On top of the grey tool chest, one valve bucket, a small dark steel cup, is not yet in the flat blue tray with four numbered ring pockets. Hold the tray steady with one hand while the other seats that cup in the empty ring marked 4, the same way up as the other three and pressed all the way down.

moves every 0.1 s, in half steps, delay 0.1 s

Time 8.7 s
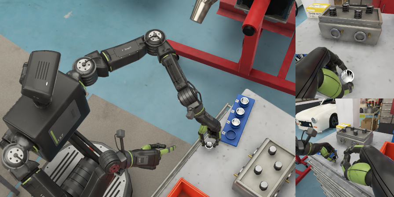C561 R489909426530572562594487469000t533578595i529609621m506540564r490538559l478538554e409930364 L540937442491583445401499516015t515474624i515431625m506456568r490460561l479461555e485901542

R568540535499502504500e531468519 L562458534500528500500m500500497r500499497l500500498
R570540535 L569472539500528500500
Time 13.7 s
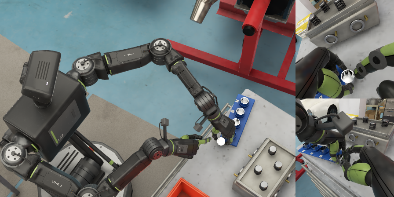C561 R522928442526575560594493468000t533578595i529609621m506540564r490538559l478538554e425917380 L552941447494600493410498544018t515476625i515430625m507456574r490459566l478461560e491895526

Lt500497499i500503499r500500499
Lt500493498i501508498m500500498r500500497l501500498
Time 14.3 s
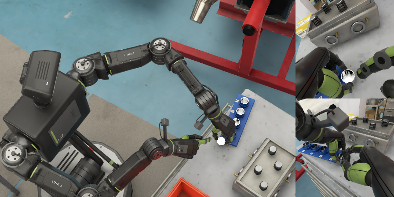C561 R522928442526575560594493468000t533578595i529609621m506540564r490538559l478538554e425917380 L553940447493599490410498544016t515475624i515432625m507456571r490459563l479461557e491895526

R498502500 L508472512475500511500m500500497r500500497l500500498
R511512504e507488508 L513474515475500511500m500500497l500500498
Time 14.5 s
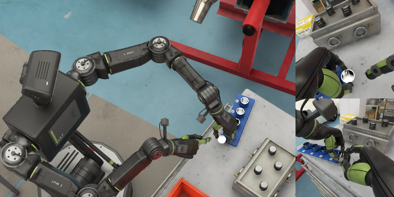C561 R522928442526575560594493468000t533578595i529609621m506540564r490538559l478538554e425917380 L553936447488597479411499545016t515475624i516432625m507456569r490459561l479460555e491896529

R525524509500500502500e513478517 L517480518475500511500m500500497r499500497l500500498
R532528513e519474526 L520484521475500511500
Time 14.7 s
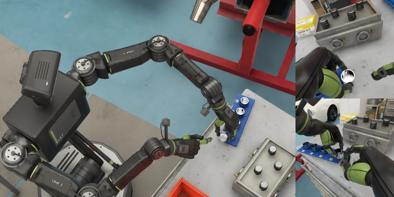C561 R524929443526575561595493468000t533578595i529609621m506540564r490538559l478538554e426916380 L555934449484594470411499545016t515475624i516432625m507456567r491459560l479460554e490897531

R532530513498500502500e516478530 L524492523476500509500m500500497r500499498l500499498
R530532514e516480532 L524498523476500509500
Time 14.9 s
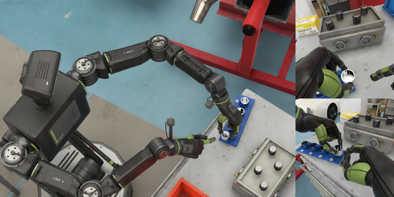C561 R528933445525576560595494468000t533578595i529609621m506540564r490538559l478538554e427913383 L557932451480590462411499545016t515475624i516432625m507456566r490460558l479460553e490898532

R525532516500502500500e516480532 L522502523476498509500
R519530514500502500500e512486529 L519506518484498507500m500499498r499499499l500499499
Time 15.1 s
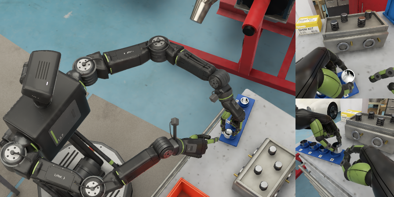C561 R532936446525576560595494468000t533578595i529609621m506540564r490538559l478538554e429911387 L560932453477585454411500545016t515475624i516432625m507456564r490459557l479459552e489900532

R514526511e509488524 L517508516
R505518505
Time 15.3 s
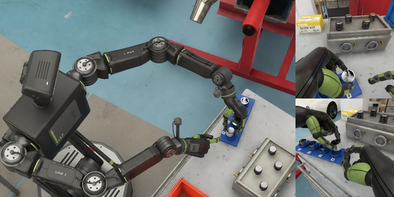C561 R534939448525576560595494468000t533578595i529609621m506540564r490538559l478538554e430909390 L562933455475583449410500544016t515475624i516432625m507455563r490458557l478459552e489902532

L502502502r500499499
hold
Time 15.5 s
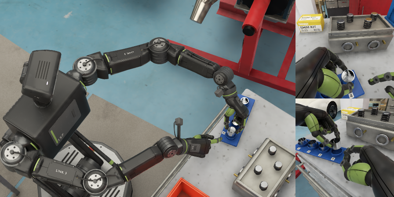C561 R535941448525576560595494468000t533578595i529609621m506540564r490538559l478538554e431909391 L563933456475582449410500545016t515475624i516432625m507455562r490458557l478458551e490902532

hold
R503514515e506494518 L498502500
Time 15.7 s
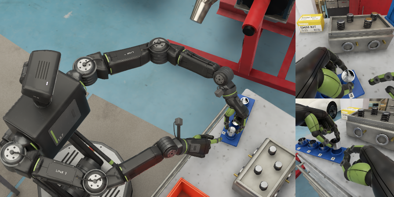C561 R534941448525576560594494468000t533578595i529609621m506540564r490538559l478538554e431909391 L563933456475583449410500544016t515475624i516432625m507455562r490457556l478458551e490902532

R508528528e511496535 L500506502
R507538526e509506535 L500508502
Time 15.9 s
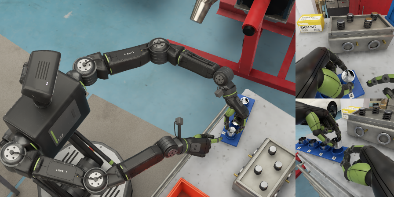C561 R535943450525576560595494468000t533578595i529609621m506540564r490538559l478538554e431908393 L563934456475583450410500544016t515475624i516432625m507455562r490457556l478458551e490902531

R505542515e502516527 L500506502
R501536506 L498506500
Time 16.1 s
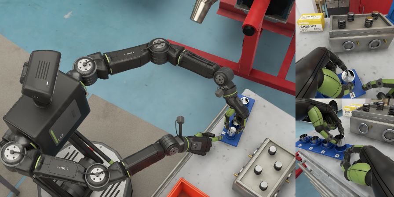C561 R536947453525576560595494468000t533578595i529609621m506540564r490538559l478538554e432909396 L564935456475583449410500544016t515475624i516432625m507455562r490457556l478458551e490903531

R498528502 L498508500
R496514499 L496512499
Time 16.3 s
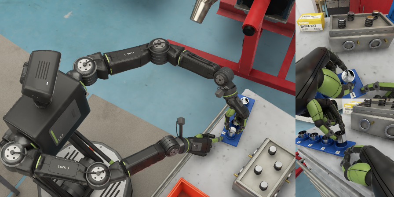C561 R537950453525576560595494468000t533578595i529609621m506540564r490538559l478538554e432911398 L564935456475583450410500544016t515475624i516432625m507455562r490457556l478458551e490903531

R496510499 L496516499
Ri499500500 L498518500
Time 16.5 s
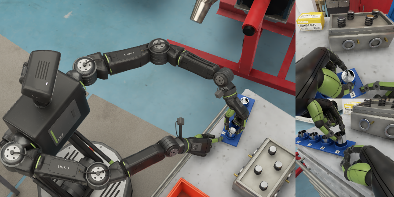C561 R536951453526576559595493468000t533578595i530610621m506540564r490538559l478538554e432911399 L564937456475583450410500544016t515475624i516432625m507455562r490457556l478458551e490903531

L500516500
L498516500
